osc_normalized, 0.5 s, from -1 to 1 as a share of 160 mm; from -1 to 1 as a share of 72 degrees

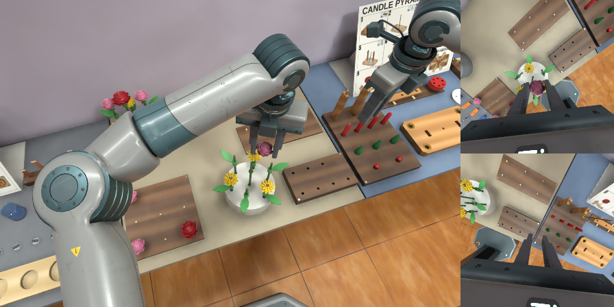R 591 -344 247, 1 0 -100, 31 -95 0, 26. L 580 -67 236, -1 1 -100, -50 -87 0, 40. Base. Camera 298 90 793, 47 -12 -88, -29 -96 -2

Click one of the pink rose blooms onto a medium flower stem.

[0.000, 0.000, 0.000, 0.000, 0.000, 0.000, 0.59, -0.002, -0.078, -0.167, 0.000, 0.000, 0.000, 0.50, 0.000, 0.000, 0.000]
